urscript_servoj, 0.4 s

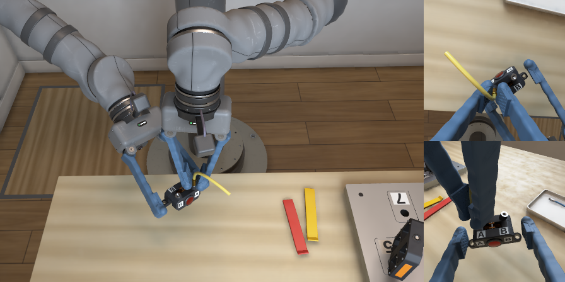R joints 83 26 -115 88 0 -26 97, 696 25 88, 68 59 -44, 71 -68 19, 81. L joints 65 7 -50 65 86 -121 -96, 686 50 125, 20 -6 -98, 2 -100 6, 6. Camera 1055 113 698, -62 -5 -78, -6 100 -2
servoj([1.4442, 0.4453, -2.0142, 1.5384, -0.0083, -0.4524, 1.6864]) # right
rq_move(89) # right
servoj([1.1406, 0.1195, -0.8658, 1.1285, 1.5069, -2.1157, -1.6832]) # left
rq_move(243) # left

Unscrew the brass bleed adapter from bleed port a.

servoj([1.4409, 0.4466, -2.0120, 1.5397, -0.0109, -0.4540, 1.6866]) # right
rq_move(172) # right
servoj([1.1407, 0.1200, -0.8655, 1.1299, 1.5075, -2.1161, -1.6825]) # left
rq_move(255) # left
